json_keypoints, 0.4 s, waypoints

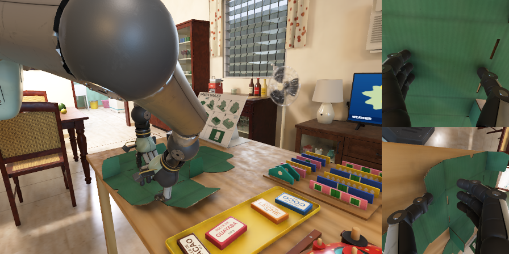R 398 -181 68, -8 66 -75, -8 74 66, 40, tips 0 -31 145, 23 27 146, 0 27 146, -23 27 146. L 478 52 19, 1 -1 -100, -11 99 -1, 113, tips 0 66 145, 23 -65 147, 0 -64 147, -23 -64 147. Base. Camera 151 -751 411, 55 80 -25, 82 -58 -4
{"right": {"points": [407.7, -260.0, 157.3, 401.0, -203.2, 47.6, 395.9, -158.4, 87.7], "thumb": [0.0, -30.8, 145.1], "index": [23.0, 27.4, 146.2], "middle": [0.0, 27.3, 146.1], "ring": [-23.0, 27.4, 146.1]}, "left": {"points": [476.9, 52.9, 138.8, 471.0, 118.1, 18.3, 485.7, -13.7, 19.3], "thumb": [0.0, 66.1, 144.6], "index": [23.0, -64.8, 146.5], "middle": [0.0, -64.2, 146.7], "ring": [-23.0, -63.8, 146.5]}, "base": [0.0, 0.0, 0.000]}

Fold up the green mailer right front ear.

{"right": {"points": [404.8, -223.9, 182.4, 398.8, -176.7, 70.3, 394.6, -141.8, 93.0], "thumb": [0.0, -21.4, 143.4], "index": [23.0, 27.6, 147.0], "middle": [0.0, 27.6, 146.2], "ring": [-23.0, 27.7, 146.2]}, "left": {"points": [472.8, 54.0, 124.3, 467.2, 112.2, 4.2, 480.9, -4.4, 4.5], "thumb": [0.0, 52.2, 147.7], "index": [23.0, -51.8, 148.5], "middle": [0.0, -61.3, 147.5], "ring": [-23.0, -64.3, 147.0]}}
